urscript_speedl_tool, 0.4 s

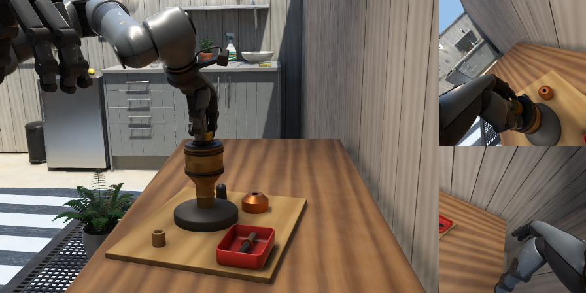R -199 47 500, 0 100 0, 89 0 -46, 96, tips 17 -13 122, 29 106 123, 6 107 125, -18 107 121. L -37 206 900, 0 100 -1, -27 -1 -96, 31, tips 17 -22 124, 26 -70 125, 6 -70 125, -15 -70 121. Base. Camera 398, -1 25 97, 100 2 0

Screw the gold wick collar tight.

speedl(in_tool([0.000, 0.000, 0.000, 0.00, 0.00, 0.00]), a=5) # right
rq_move(0) # right
set_thumb([0.000, 0.000, 0.000]) # right
set_index([0.000, 0.000, 0.000]) # right
set_middle([0.000, 0.000, 0.000]) # right
set_ring([0.000, 0.000, 0.000]) # right
speedl(in_tool([-0.002, -0.001, -0.001, 0.00, 0.00, 0.98]), a=5) # left
rq_move(222) # left
set_thumb([0.007, -0.063, -0.028]) # left
set_index([-0.001, 0.025, -0.013]) # left
set_middle([0.000, 0.002, -0.008]) # left
set_ring([-0.001, -0.003, 0.000]) # left
set_base([0.000, 0.000, -0.002])
